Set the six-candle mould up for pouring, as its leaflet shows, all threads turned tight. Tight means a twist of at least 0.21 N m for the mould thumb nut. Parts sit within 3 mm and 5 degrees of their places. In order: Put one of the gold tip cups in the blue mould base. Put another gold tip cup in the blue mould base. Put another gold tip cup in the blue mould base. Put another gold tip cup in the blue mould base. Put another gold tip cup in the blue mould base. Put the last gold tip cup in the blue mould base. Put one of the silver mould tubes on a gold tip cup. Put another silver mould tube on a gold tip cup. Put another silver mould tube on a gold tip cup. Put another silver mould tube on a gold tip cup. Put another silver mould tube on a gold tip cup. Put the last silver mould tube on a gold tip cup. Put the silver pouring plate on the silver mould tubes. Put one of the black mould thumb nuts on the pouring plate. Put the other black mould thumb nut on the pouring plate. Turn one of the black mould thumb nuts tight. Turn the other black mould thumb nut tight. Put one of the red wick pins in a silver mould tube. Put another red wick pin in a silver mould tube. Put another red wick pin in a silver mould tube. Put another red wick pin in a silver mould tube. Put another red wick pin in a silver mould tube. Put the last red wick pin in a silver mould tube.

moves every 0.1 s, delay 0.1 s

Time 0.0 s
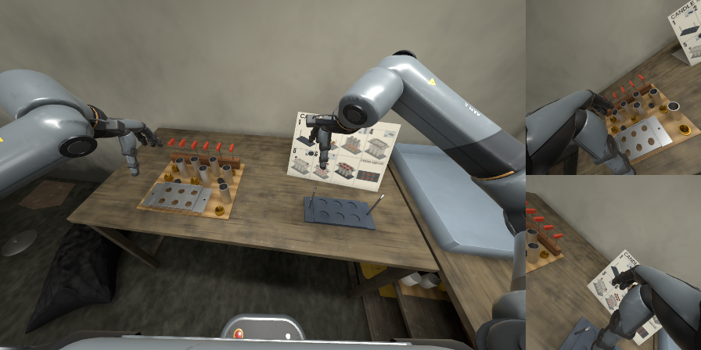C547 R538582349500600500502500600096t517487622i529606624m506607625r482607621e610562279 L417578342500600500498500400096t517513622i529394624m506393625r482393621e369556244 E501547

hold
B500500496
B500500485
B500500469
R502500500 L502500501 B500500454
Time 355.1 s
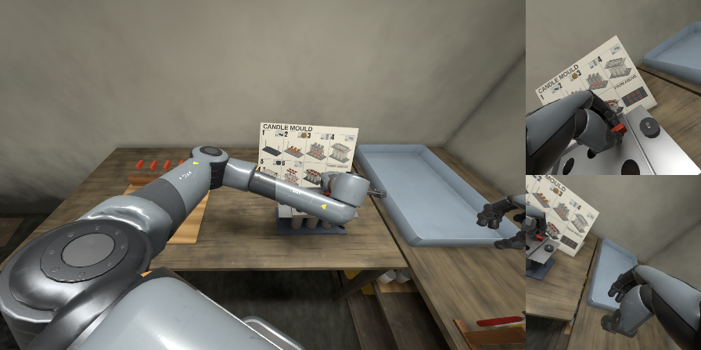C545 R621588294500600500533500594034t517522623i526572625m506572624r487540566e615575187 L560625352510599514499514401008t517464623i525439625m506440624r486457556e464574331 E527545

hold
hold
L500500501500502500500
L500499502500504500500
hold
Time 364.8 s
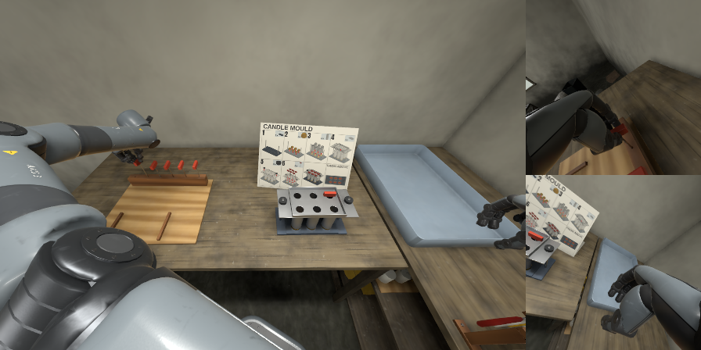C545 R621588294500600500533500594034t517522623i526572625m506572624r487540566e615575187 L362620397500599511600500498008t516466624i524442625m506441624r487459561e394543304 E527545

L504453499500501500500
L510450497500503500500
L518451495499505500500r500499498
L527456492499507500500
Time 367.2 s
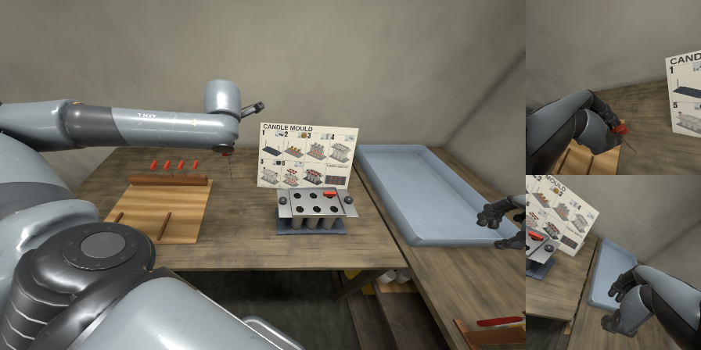C545 R621588294500600500533500594034t517522623i526572625m506572624r487540566e615575187 L472584365508599506557501418008t517466624i524442625m506441624r486458556e396534305 E527545

L552504485500513499500
L551503485500513500500
L550503486500513500500
L551504486500513499500e535517526
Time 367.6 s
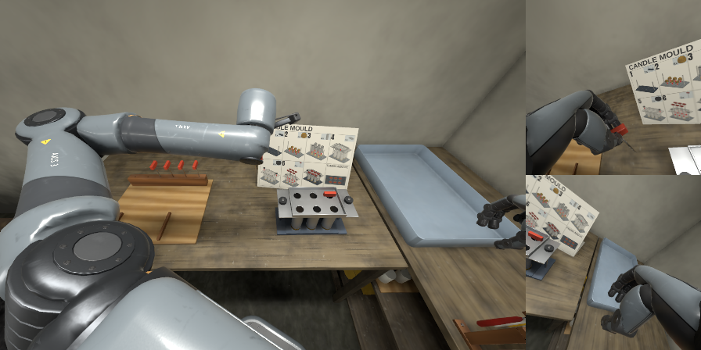C545 R621588294500600500533500594034t517522623i526572625m506572624r487540566e615575187 L495586358509599504539500408008t517466624i524442625m506441624r486458556e408546319 E527545

L552504485500512499500e539513524
L551503485500511500500
L551503485500511500500
L552503485500510499500e543507514
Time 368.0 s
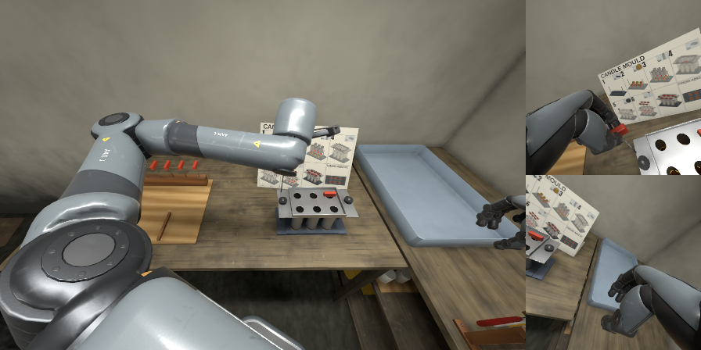C545 R621588294500600500533500594034t517522623i526572625m506572624r487540566e615575187 L517588351509600502522500403008t517466624i524442625m506441624r486458556e425553330 E527545

L552504485500510499500e542493511
L550503485500509499500e543492508
L551503485500508499500e545499505
L550504486500507499500e545500502
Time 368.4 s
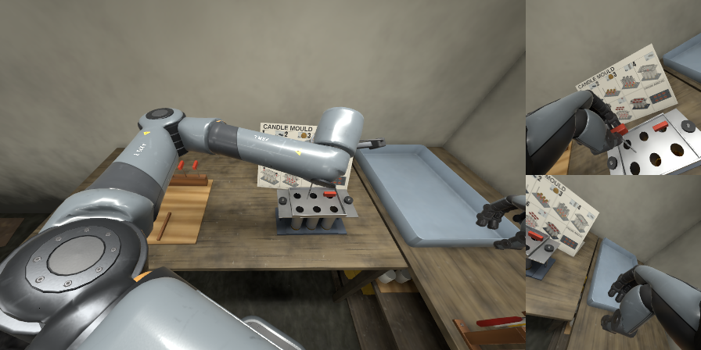C545 R621588294500600500533500594034t517522623i526572625m506572624r487540566e615575187 L540589344510600501508500400008t517466624i524442625m506441624r486458556e445553335 E527545

L546503487500506499500
L535504490500504499500
L521507494
L509507498
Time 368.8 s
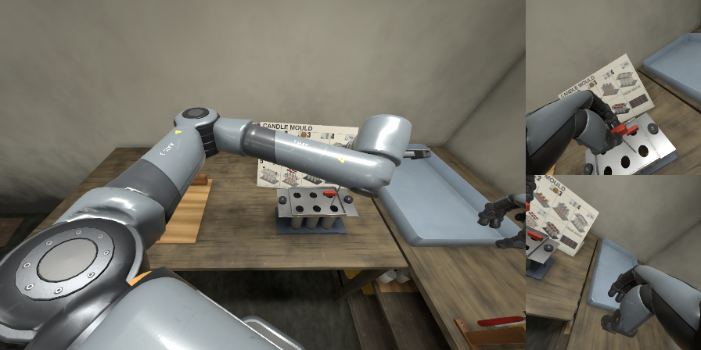C545 R621587294500600500533500594034t517522623i526572625m506572624r487540566e615575187 L558591339510600500501500400008t517466624i524442625m506441624r486458556e463552335 E527545

L502504500
hold
hold
hold
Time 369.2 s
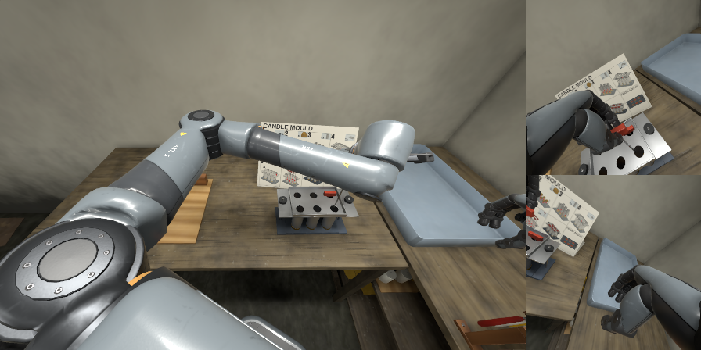C545 R621587294500600500533500594034t517522623i526572625m506572624r487540566e615575187 L560592339511599500501500400008t517466624i524442625m506441624r486458556e466553334 E527545

hold
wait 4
L500501498504499498500
L500505495508498497500
L499517496506498498500
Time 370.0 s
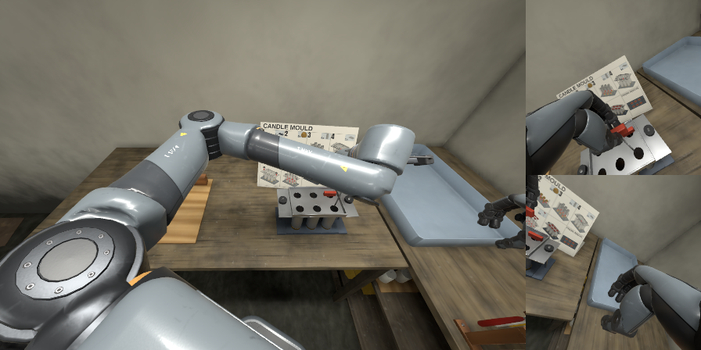C545 R621587294500600500533500594034t517522623i526572625m506572624r487540566e615575187 L560593338513599504502504400008t517466624i524442625m506441624r486458556e466554334 E527545

L500529499
L500539500e501515498
L500543501e499515498
L500540501e501517497
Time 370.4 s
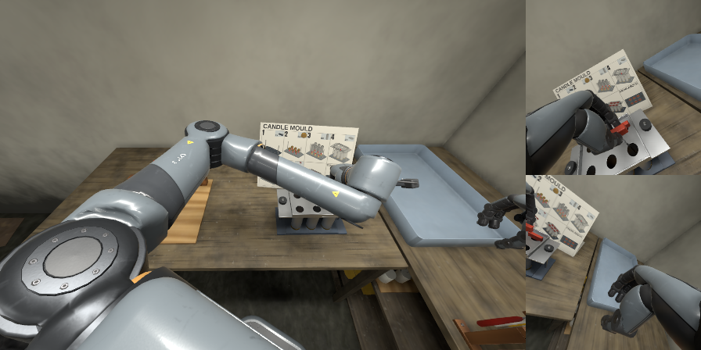C545 R621588294500600500533500594034t517522623i526572625m506572624r487540566e615575187 L560607338513599508503508400008t517466624i524442625m506441624r486458556e466560334 E527545

L499534500e501517497
L500526499e500511498
L500518500498500500500
L500511501494500499500
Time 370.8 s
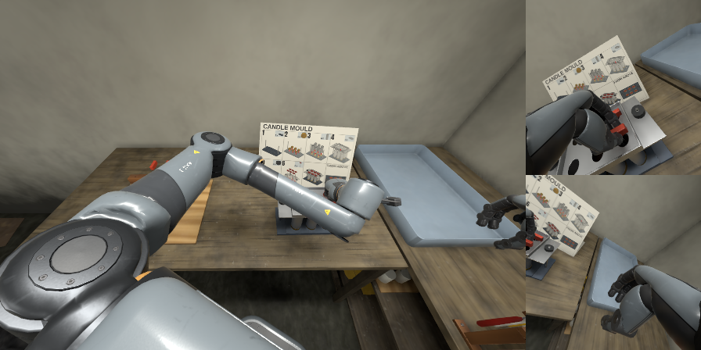C545 R621588294500600500533500594034t517522623i526572625m506572624r487540566e615575187 L560621338513599508503508400008t517466624i524442625m506441624r486458556e466566333 E527545

L499507502491500499500
L499504502490500500500
L500502502491500500500
L500502501494500500500
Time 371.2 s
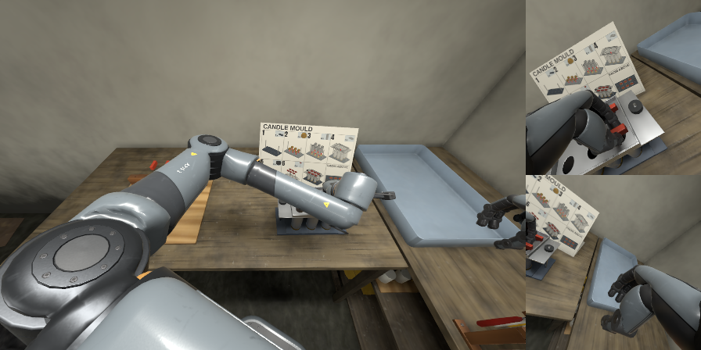C545 R621588294500600500533500594034t517522623i526572625m506572624r487540566e615575187 L560624339514599495503495400008t517466624i524442625m506441624r486458556e464568333 E527545

hold
Lt502490497m500503499
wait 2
L500499499
L500498498
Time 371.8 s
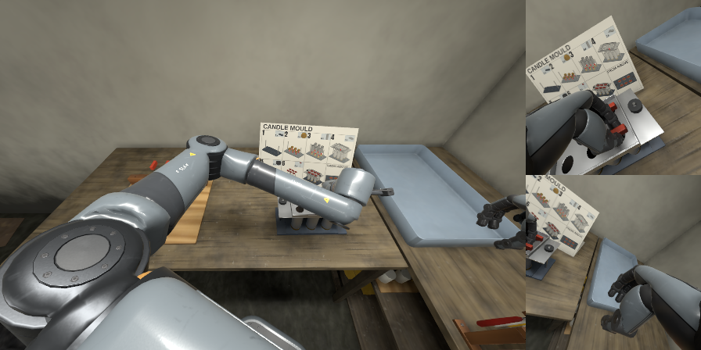C545 R621588294500600500533500594034t517522623i526572625m506572624r487540566e615575187 L560625339514599492503491400008t517466624i524442625m506441624r486458556e464568333 E527545

L500499498
L500501499
hold
hold
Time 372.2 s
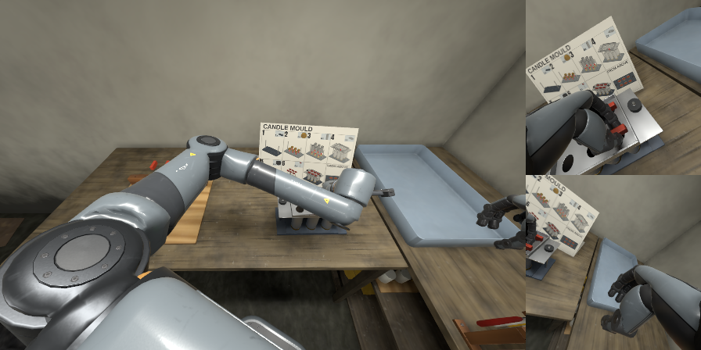C545 R621588294500600500533500594034t517522623i526572625m506572624r487540566e615575187 L560624338514599492503491400008t517466624i524442625m506441624r486458556e464568333 E527545

hold
Lt501495499i500503499m500501500
L500500500t500501500i500501500m500501500
L500500501i500499500m500499500
Lt500501500i500498500m500498500
Lt500501500i500497500m500497500
Lt500502500i500497500m500497500
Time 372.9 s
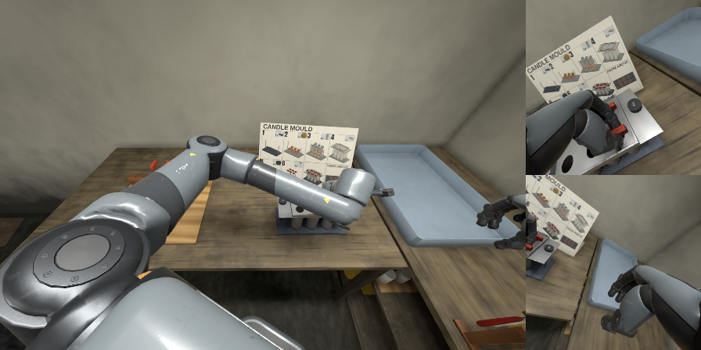C545 R621588294500600500533500594034t517522623i526572625m506572624r487540566e615575187 L560625339514599492503491400012t516468624i525441625m506440624r486458556e464568333 E527545

Lt500503500i501494500m500496500r500501504
Li500496499m500498500r500502506
Lt501501499r500502508
hold
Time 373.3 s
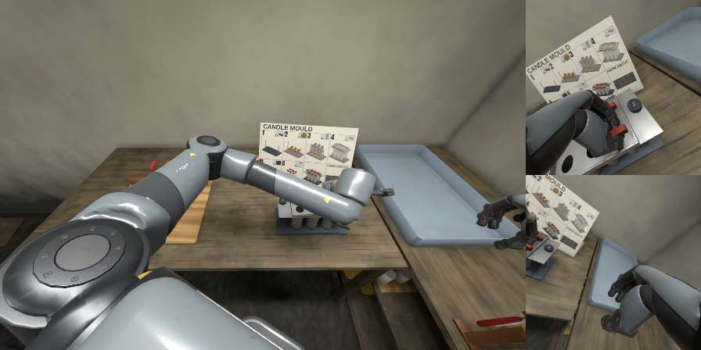C545 R621588294500600500533500594034t517522623i526572625m506572624r487540566e615575187 L560625339514599492503491400019t516471624i525436625m506436624r487459561e464568333 E527545

Lr500500504
hold
Lr500500502
L500500501
L499494501
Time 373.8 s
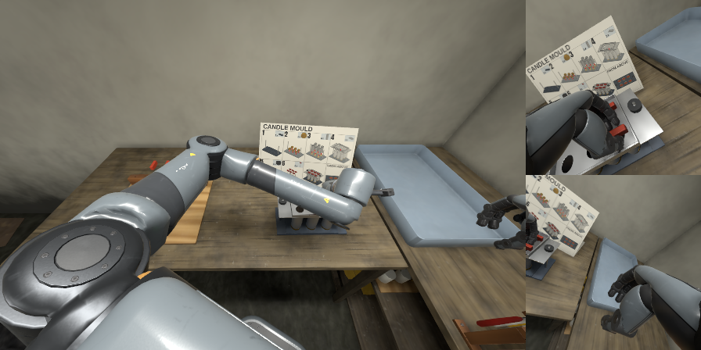C545 R621588294500600500533500594034t517522623i526572625m506572624r487540566e615575187 L560625339514599492503491400018t517471623i525436624m506436624r487460566e464568333 E527545

L497484500
L488480502e488488504
L474483508500499500500e473487505
L461489513500496500500
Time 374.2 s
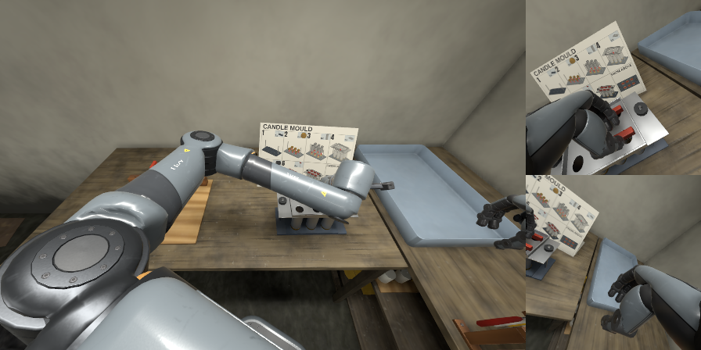C544 R621588294500600500533500594034t517522623i526572625m506572624r487540566e615575187 L556618340514599492504491400019t517471623i525436624m506436624r487460567e461565334 E527545

L452496515500493501500
L449500515499492502500
L448500515499490502500e456492495
L448500515500489502500e457490492
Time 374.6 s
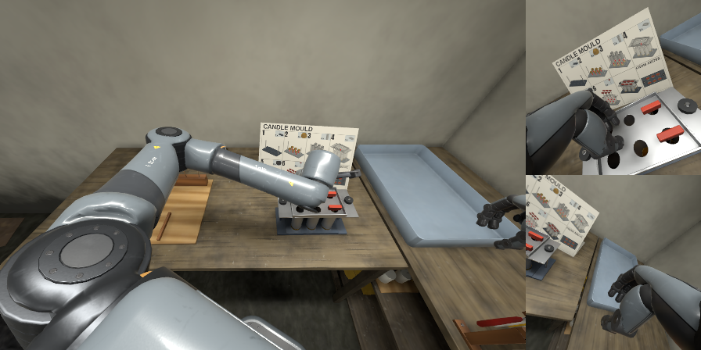C545 R621588294500600500533500594034t517522623i526572625m506572624r487540566e615575187 L535616346514599493514491401019t517471623i525436624m506436624r487460567e444563334 E527545

L448500515500488502500e460489490
L449500516499487502500e462488488
L449501516499487502500e465489486
L449500516500486502500e466486484
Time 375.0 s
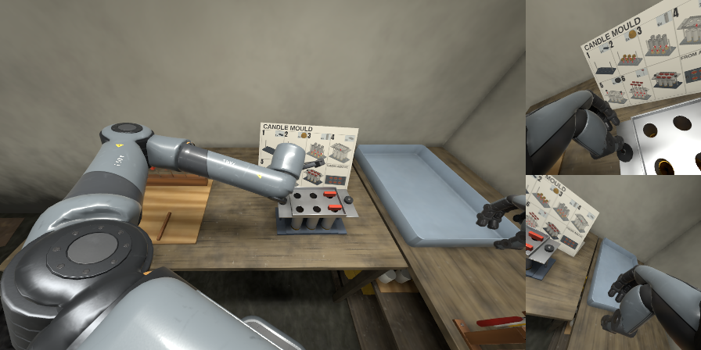C545 R621588294500600500533500594034t517522623i526572625m506572624r487540566e615575187 L512616354513599495532491406019t517471623i525436624m506436624r487460567e425558330 E527545

L449500516500485502500e469485483
L449500516499485502500
L449501515499485503500
L448501515499484503500
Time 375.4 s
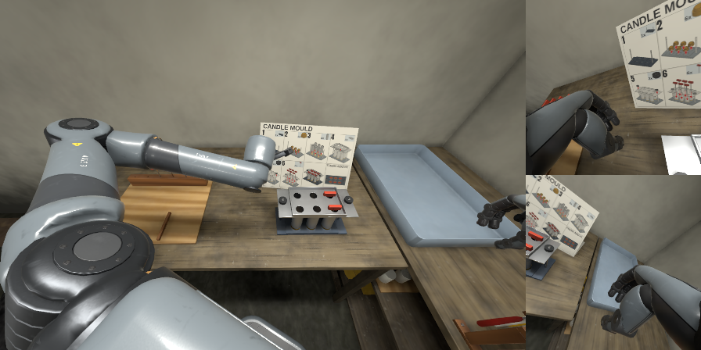C545 R621588294500600500533500594034t517522623i526572625m506572624r487540566e615575187 L489616361512599497553491416019t517471623i525436624m506436624r487460567e410551322 E527545

L449500516499484502500
L449500516500484502500
L448500516500483503500
L449500516499483503500
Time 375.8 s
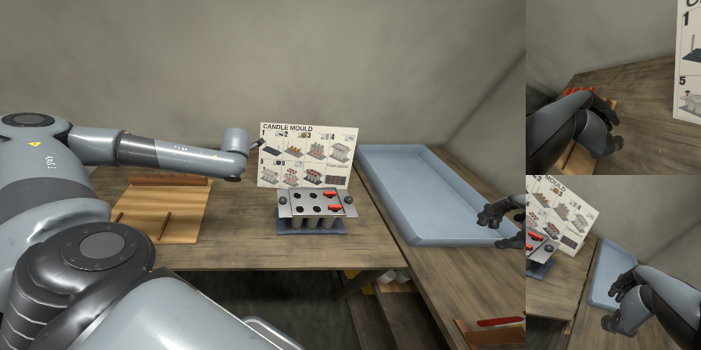C545 R621588294500600500533500594034t517522623i526572625m506572624r487540566e615575187 L466617368509600499572493431019t517471623i525436624m506436624r487460567e401545313 E527545

L449500516499484502500
L449500516500484502500
L449501516500485503500
L449500516500485503500
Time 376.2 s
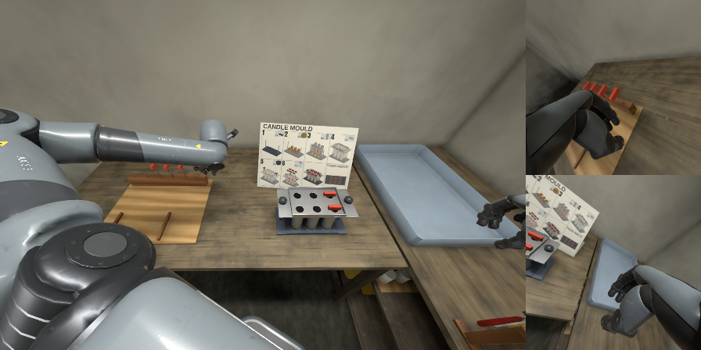C545 R621588294500600500533500594034t517522623i526572625m506572624r487540566e615575187 L444617375507600500587494451019t517471623i525436624m506436624r487460567e396540307 E527545

L449500516499485502500
L448500516499486502500
L449500516500487502500
L448500516500487502500
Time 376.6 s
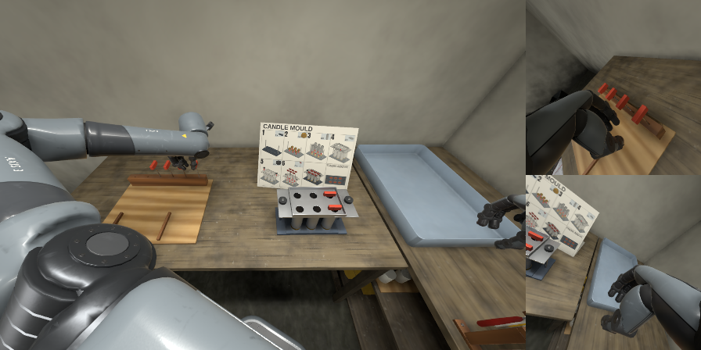C545 R621588294500600500533500594034t517522623i526572625m506572624r487540566e615575187 L421617382504600500596496472019t517471623i525436624m506436624r487460567e394538304 E527545

L448500516500488502500
L449500516500489502500e502500503
L448500516500490502500
L451499516501491502500
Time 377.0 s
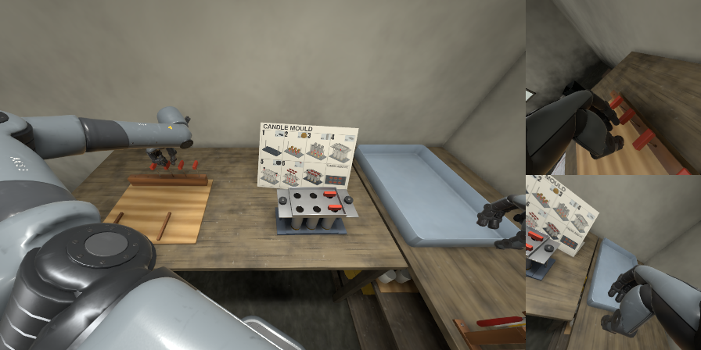C545 R621588294500600500533500594034t517522623i526572625m506572624r487540566e615575187 L398617389502600500599498490019t517471623i525436624m506436624r487460567e395538304 E527545

L453501514500493502500
L462502512500495501500
L477506507
L489505504
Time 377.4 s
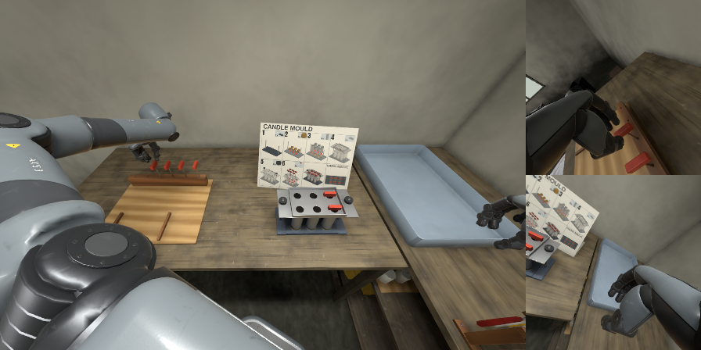C545 R621588294500600500533500594034t517522623i526572625m506572624r487540566e615575187 L379618395501600500600499500019t517471623i525436624m506436624r487460567e396542307 E527545

L497502501
L500500500
hold
hold
hold
